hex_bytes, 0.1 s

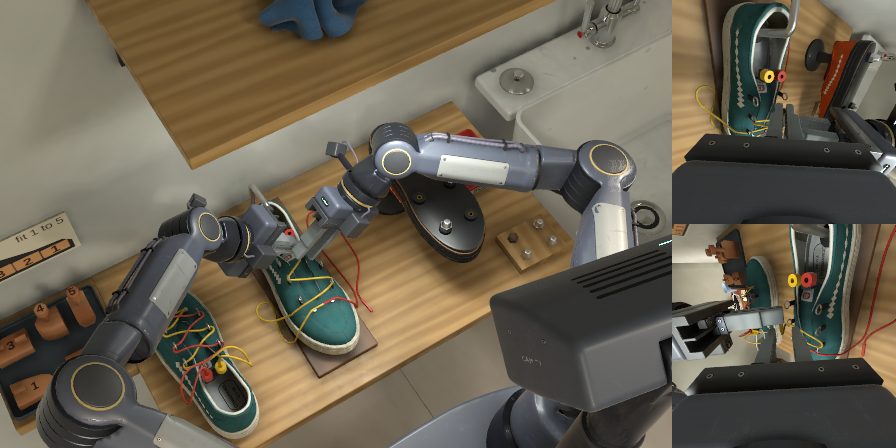R -41 1185 686, -60 71 -36, 61 70 37, 22. L -71 1190 699, 57 74 37, 59 -68 44, 4. Base. Camera 2135, 0 85 53, 100 -1 0

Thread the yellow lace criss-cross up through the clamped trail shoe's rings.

7FD7FB80E800800800CC880480C809800800800FFF800800800
